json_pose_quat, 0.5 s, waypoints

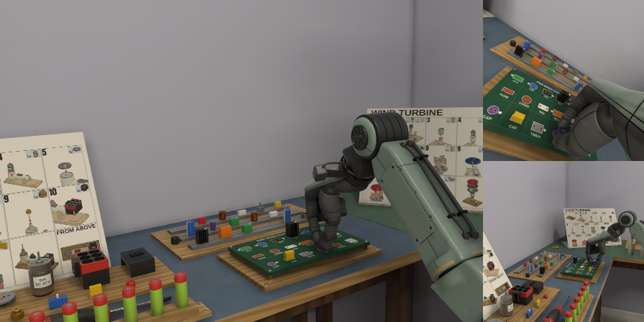R 460 -240 800, 9 -4 -100, 79 -61 9, 2, tips 19 42 148, 22 71 150, 8 54 76, -13 51 67. Base. Camera 130 513 1104, 56 -81 -18, -83 -56 -4
{"arm": {"position": [0.460, -0.240, 0.800], "rotation": [0.038, 0.896, 0.442, 0.029], "gripper": 0.002, "thumb": [0.019, 0.042, 0.148], "index": [0.022, 0.071, 0.150], "middle": [0.008, 0.054, 0.076], "ring": [-0.013, 0.051, 0.067]}, "base": [0.000, 0.000, 0.000]}

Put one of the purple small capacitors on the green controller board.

{"arm": {"position": [0.460, -0.240, 0.799], "rotation": [0.038, 0.898, 0.438, 0.029], "gripper": 0.007, "thumb": [0.019, 0.038, 0.148], "index": [0.021, 0.075, 0.150], "middle": [0.008, 0.053, 0.077], "ring": [-0.013, 0.051, 0.068]}}
